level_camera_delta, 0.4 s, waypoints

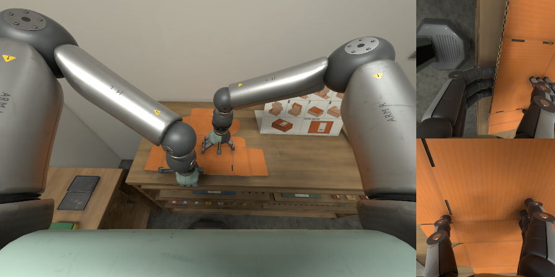R 49 578 380, -1 100 7, -100 -1 1, 126, tips 0 -76 145, 23 77 146, 0 73 148, -23 74 146. L -68 542 212, 0 99 15, 5 -15 99, 73, tips 0 99 130, 23 8 135, 0 8 135, -23 8 135. Base. Head 0 53. Camera 596, 0 80 60, 100 0 0

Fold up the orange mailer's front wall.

R503515494499498497489t500518507i500467508m500495502r500500500 L502493545500500500503t500500500i500497498m500498498r500498498 B500500500
